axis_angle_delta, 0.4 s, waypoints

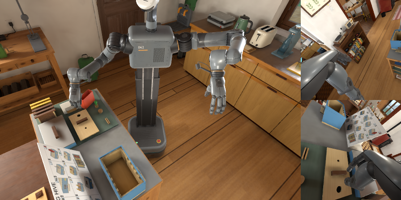R 271 -499 161, -8 -6 -99, 99 -9 -8, 8, tips 17 30 124, 25 63 125, 6 44 75, -13 40 66. L 557 252 443, 0 0 -100, -100 0 0, 96, tips 17 13 122, 29 -106 123, 6 -107 125, -18 -107 121. Base. Camera 1123 -123 1088, -68 9 -73, 9 99 3

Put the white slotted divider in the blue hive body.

right position: -7.3 -11.2 -0.8; rotation: 0.39 -0.66 0.64 11.2; gripper: 0.8; thumb: 0.0 0.0 0.0; index: 0.0 0.0 0.0; middle: 0.0 0.0 0.0; ring: 0.0 0.0 0.0
left position: 0.1 0.0 0.0
